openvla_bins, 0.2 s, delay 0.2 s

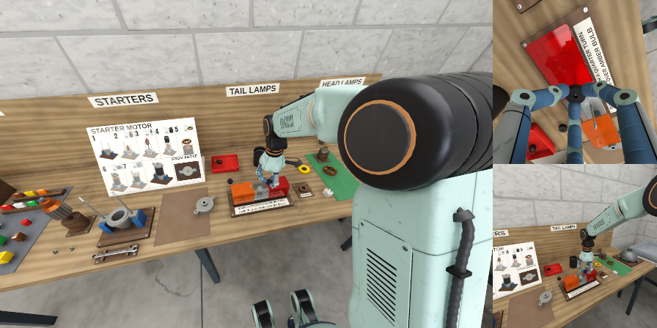R 94 68 664, 0 73 69, -69 49 -52, 19, tips 0 -17 146, 16 9 145, -15 8 145. Base. Camera 615, 0 -72 -69

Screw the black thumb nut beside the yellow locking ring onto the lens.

128 128 128 128 190 187 6 128 128 128 128 128 128 128 128 128 128 128 128
